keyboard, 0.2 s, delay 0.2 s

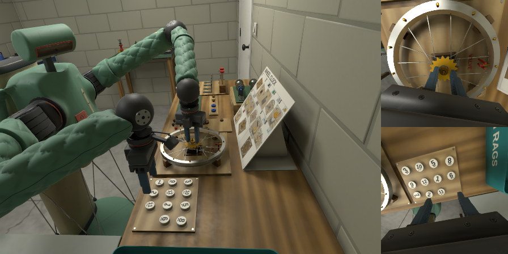R -150 431 499, 0 100 0, -8 0 -100, 62. L -33 497 804, 0 100 1, 93 0 -38, 28. Base. Camera 559, -4 48 88, 100 8 0

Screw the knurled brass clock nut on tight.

L> e1 x11
